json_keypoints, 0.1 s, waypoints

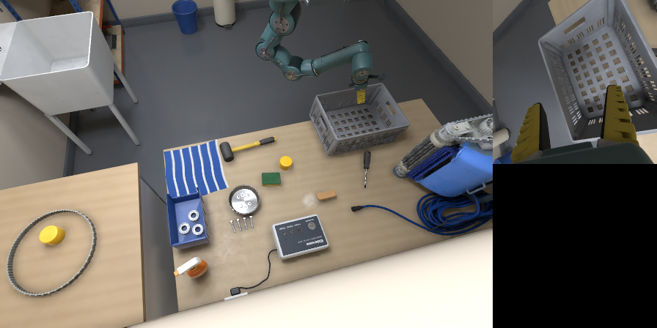R 182 350 291, -21 41 -89, 95 -11 -28, 92. Base. Camera 890 -365 1169, -45 10 -89, 23 97 0
{"arm": {"points": [206.8, 300.4, 397.9, 128.1, 355.8, 307.0, 234.9, 343.4, 275.9]}, "base": [0.0, 0.0, 0.000]}

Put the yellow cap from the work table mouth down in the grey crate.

{}
